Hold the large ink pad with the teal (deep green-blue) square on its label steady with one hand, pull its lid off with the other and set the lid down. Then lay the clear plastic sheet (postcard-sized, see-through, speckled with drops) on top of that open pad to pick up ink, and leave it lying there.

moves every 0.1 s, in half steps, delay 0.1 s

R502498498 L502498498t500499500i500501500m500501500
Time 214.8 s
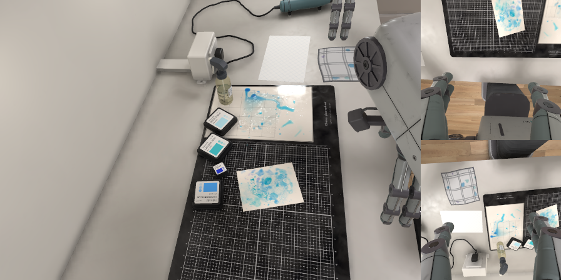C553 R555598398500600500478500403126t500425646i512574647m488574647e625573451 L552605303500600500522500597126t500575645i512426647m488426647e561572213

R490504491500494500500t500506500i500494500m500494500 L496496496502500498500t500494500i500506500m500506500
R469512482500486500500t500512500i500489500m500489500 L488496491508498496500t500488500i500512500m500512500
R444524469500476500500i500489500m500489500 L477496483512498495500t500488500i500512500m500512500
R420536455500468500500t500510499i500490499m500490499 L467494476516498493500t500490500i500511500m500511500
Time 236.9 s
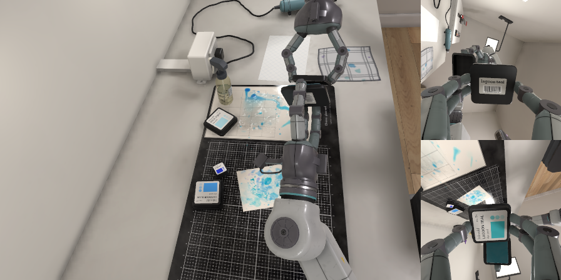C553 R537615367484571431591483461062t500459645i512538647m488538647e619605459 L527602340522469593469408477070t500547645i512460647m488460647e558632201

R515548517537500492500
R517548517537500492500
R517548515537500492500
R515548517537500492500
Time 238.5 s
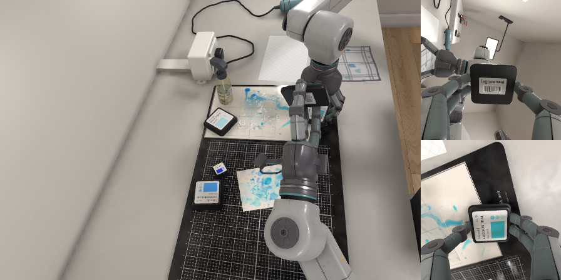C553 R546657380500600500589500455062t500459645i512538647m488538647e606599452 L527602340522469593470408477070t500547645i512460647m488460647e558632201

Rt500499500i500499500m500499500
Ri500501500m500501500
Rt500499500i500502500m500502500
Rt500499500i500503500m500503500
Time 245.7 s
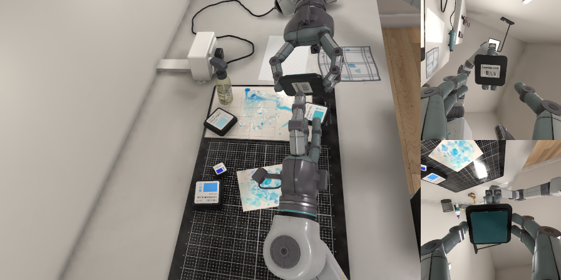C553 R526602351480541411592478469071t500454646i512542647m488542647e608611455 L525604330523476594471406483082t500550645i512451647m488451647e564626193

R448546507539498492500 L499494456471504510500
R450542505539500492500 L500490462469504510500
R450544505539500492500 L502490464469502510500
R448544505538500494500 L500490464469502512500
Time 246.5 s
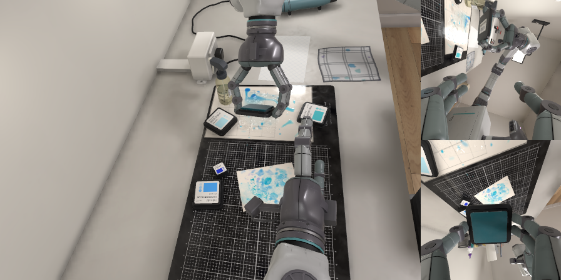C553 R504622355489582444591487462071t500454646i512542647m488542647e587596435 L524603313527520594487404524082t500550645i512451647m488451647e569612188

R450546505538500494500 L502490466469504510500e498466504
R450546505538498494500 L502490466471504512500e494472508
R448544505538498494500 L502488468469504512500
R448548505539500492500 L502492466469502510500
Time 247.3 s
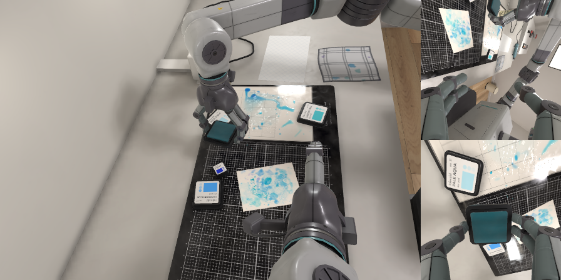C553 R482644358500600493592498460071t500454646i512542647m488542647e569595396 L523602298524560576501421562082t500550645i512451647m488451647e569601189

R492556504510500501500 L504490470471504510500
R500544504 L504492474475502509500
R504528502 L503494480480502507500
R506518500 L503494484484502505500
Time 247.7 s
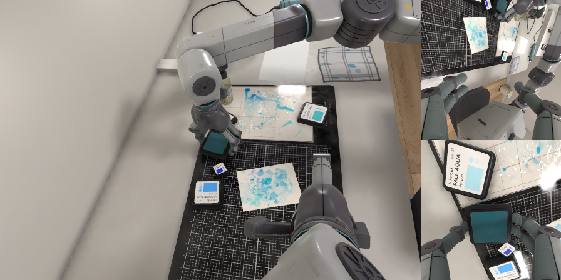C553 R479655358500600500592500460071t500454646i512542647m488542647e567599394 L523601291521575563508435575082t500550645i512451647m488451647e568597191

R504510500t500507500i500494500m500494500 L502496492490500503500
Rt500499500i500500501m500499500 L502496498496500502500
Ri500501500m500501500
Rt500499500i500502500m500502500
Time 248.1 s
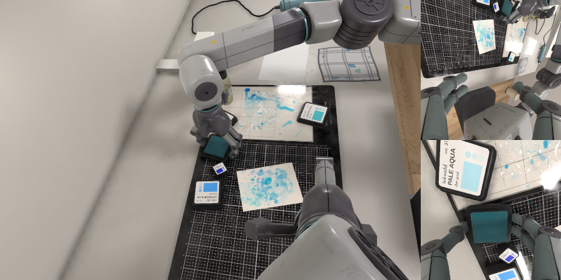C553 R479657358500600500592500460073t500452646i512542647m488542647e567600394 L523600289520579558510440579082t500550645i512451647m488451647e567596192

R506500500t500499500i500503500m500503500
Rt500498500i500504500m500503500
Rt500497500i500505500m500505500
Ri500506500 L504498500
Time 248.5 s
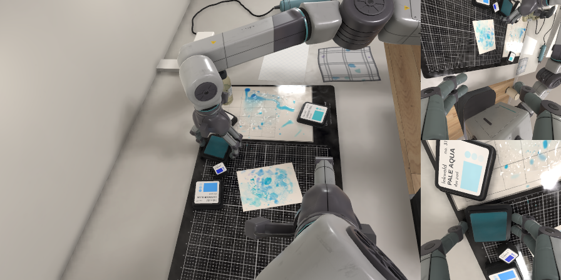C553 R479657358500600500592500460076t500450646i512544647m488544647e567600394 L523601289520579558510439579082t500550645i512451647m488451647e567596192

Rt500499500i500506500m500504500
Rt500501500m500503500
Ri500504500 L502496502
hold
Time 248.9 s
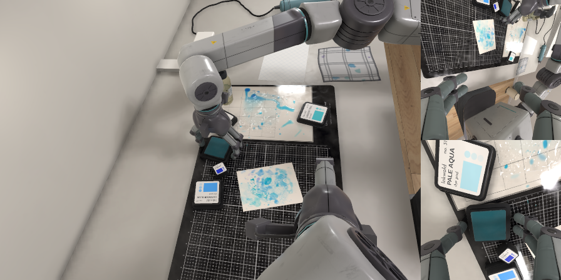C553 R479657358500600500592500460081t500450646i512549647m488548647e567600394 L523601289520579558510439579082t500550645i512451647m488451647e567596192

Ri500502500
Ri500501500
hold
Ri500500501
Rm500501500
Ri500499500 L504496504
Rm500499500
Ri500499500
hold
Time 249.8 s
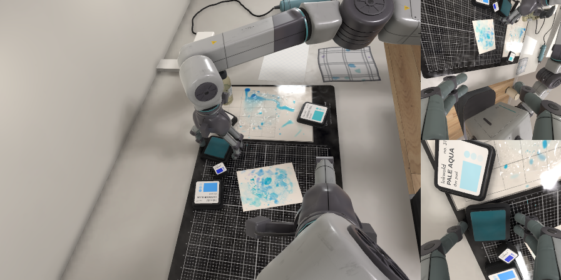C553 R480657358501600500592499460081t500450646i512549647m488548647e567600394 L523601290520579558510439579082t500550645i512451647m488451647e567596192

Ri500498500
R504494502m500499500
R504474502
R506450502500502500500i500501500m500501500
R516432509500512500500
R525432515500524500500
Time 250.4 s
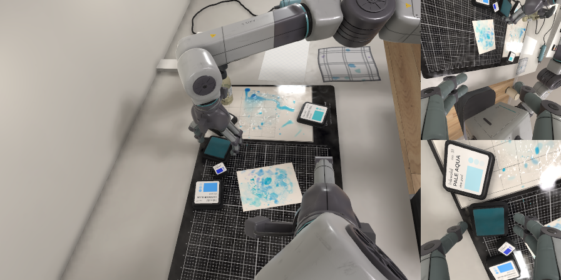C553 R480650358501600500590499457081t500450646i512548647m488548647e568596394 L523601290520579558510439579082t500550645i512451647m488451647e567596192

R531452526500534502500
R533476526500538500500
R532492528498538500500
R530494528498538500500
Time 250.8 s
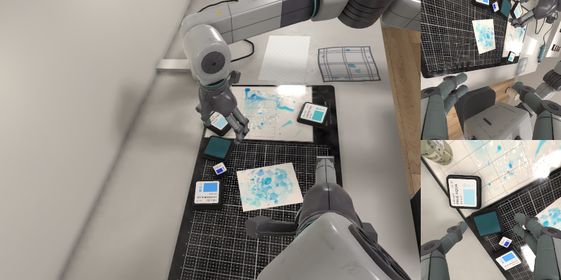C553 R486644363500600500577500436081t500450646i512549647m488548647e572591404 L523601290520579558510439579082t500550645i512451647m488451647e567596192

R530494528500538500500e514492535
R531494526500538498500e514492529 Le496492504
R532496528500540498500e516492531
R532496528500540500500
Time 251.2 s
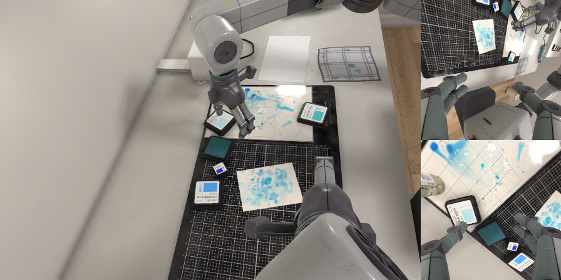C553 R492643368500600500557500418081t500450646i512549647m488548647e576588413 L523601290520579558510440579082t500550645i512451647m488451647e568595192

R532498528500540500500
R531496526498538500500
R530496528498538500500
R530496528500538500500
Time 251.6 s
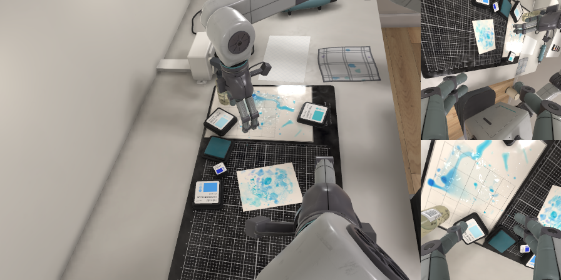C553 R498643374500600499532499405081t500450646i512549647m488548647e581586421 L523601290520579558510439579082t500550645i512451647m488451647e568596192

R530496528500538498500
R531496526500540498500
R530496528500540500500
R530496528500538500500
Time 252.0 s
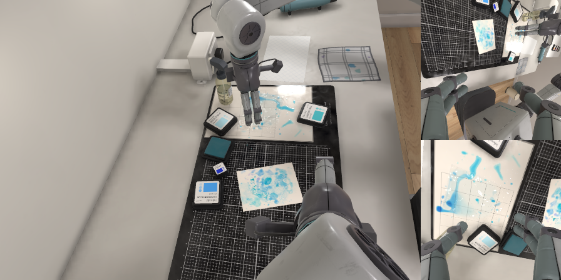C553 R503643379500600500504500400081t500450646i512549647m488548647e585585427 L523601290520579558510439579082t500550645i512451647m488451647e568596191

R530496528498538500500
R531496526498538500500
R527496524500534500500
R523496519500528500500
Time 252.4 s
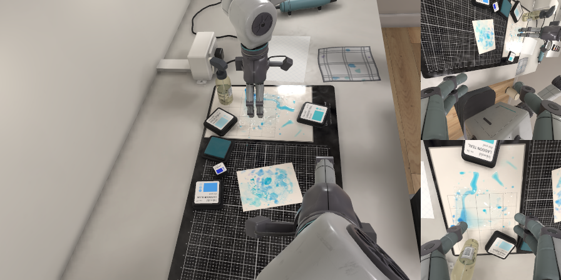C553 R509642384500600499478499402081t500450646i512549647m488548647e591584433 L523601290520579558510439579082t500550645i512451647m488451647e568596191

R519498515500522498500
R515498511500516498500
R510496507500508500500
hold
